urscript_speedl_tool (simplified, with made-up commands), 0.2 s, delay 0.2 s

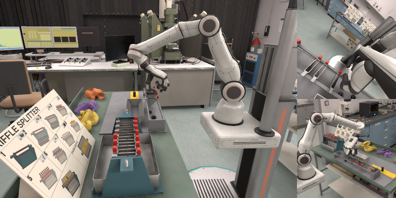R 60 386 1160, 1 100 -1, 99 -1 12, 14, tips 24 42 155, 25 92 157, 9 62 105, -14 57 94, -30 56 84. Base. Camera 509, 0 35 94, 100 -1 0

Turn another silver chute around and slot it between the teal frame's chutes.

speedl(in_tool([0.004, -0.001, 0.015, 0.00, 0.01, 0.02]), a=5)
rq_move(230)
set_thumb([0.000, 0.000, 0.000])
set_index([0.000, 0.000, 0.000])
set_middle([0.000, 0.000, 0.000])
set_ring([0.000, 0.000, 0.000])
set_little([0.000, 0.000, 0.000])
set_base([0.000, 0.000, 0.00])
